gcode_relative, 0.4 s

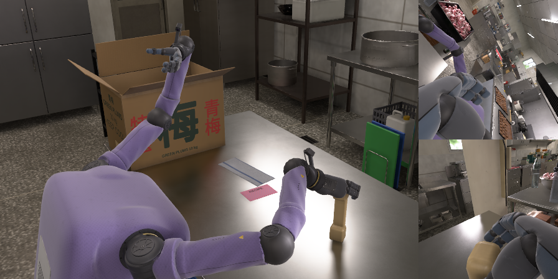R 760 -237 182, 60 37 -71, 53 -85 0, 65, tips 17 0 106, 26 81 107, 7 81 107. L 365 206 567, -97 -22 12, -16 92 36, 83, tips 17 11 104, 26 -92 107, 7 -92 107. Camera -111 -1134 901, 40 82 -40, 89 -45 -5

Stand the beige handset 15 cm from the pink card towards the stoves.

T1 G91 G1 X0.9 Y0.7 Z-0.9 A0.0 B0.0 C0.0 S52.6
T1 M100 (thumb) 0.2 4.6 0.1
T1 M100 (index) 0.0 -6.3 0.0
T1 M100 (middle) 0.0 -6.3 0.0
T2 G91 G1 X0.0 Y0.1 Z0.0
